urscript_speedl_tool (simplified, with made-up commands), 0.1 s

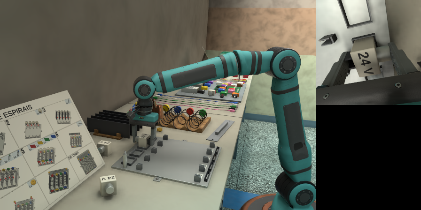R -48 462 1075, 0 100 0, -94 0 35, 68. Base. Camera 1348, 1 27 96, 100 -2 0

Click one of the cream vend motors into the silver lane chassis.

speedl(in_tool([0.000, 0.000, 0.000, 0.00, 0.00, 0.00]), a=5)
rq_move(122)
set_base([0.000, 0.000, 0.00])
